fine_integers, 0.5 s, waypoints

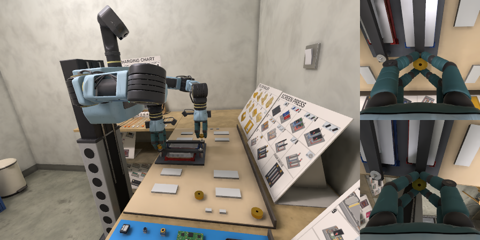R 238 -51 76, 0 0 -100, 13 -99 0, 0, tips 19 -9 130, 19 7 130, -19 7 129, -19 -9 130. L 427 46 89, 0 0 -100, 3 100 0, 1, tips 19 9 129, 19 -8 130, -19 -7 130, -19 8 130. Base. Camera 494 -720 410, -21 93 -29, 98 19 -9
23771,-5089,7583,31321,2043,42,0,1914,-894,12957,1857,689,12977,-1857,691,12945,-1857,-857,13042,42734,4579,8887,-409,-31409,-7,130,1904,905,12939,1857,-845,13004,-1857,-667,13009,-1857,756,12981,0,0,0

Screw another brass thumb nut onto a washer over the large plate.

23779,-5078,7705,31363,2045,-35,88,1871,-435,12776,1857,-225,12580,-1857,-69,12636,-1857,218,12568,42707,4526,7962,-435,-31428,-36,0,1863,366,12689,2057,61,12600,-1657,231,12611,-1657,-143,12582,-32,-18,-2
